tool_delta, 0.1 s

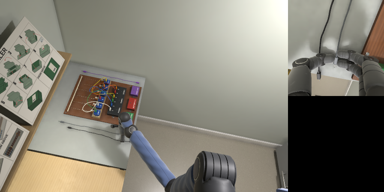R 32 1556 673, 0 100 0, 1 0 100, 5, tips 0 -14 158, 15 12 159, -15 14 159. Base. Camera 1557, 10 83 55, 99 -12 0

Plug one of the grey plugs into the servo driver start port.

R500499496500500500495t500504498i500497499m500497499
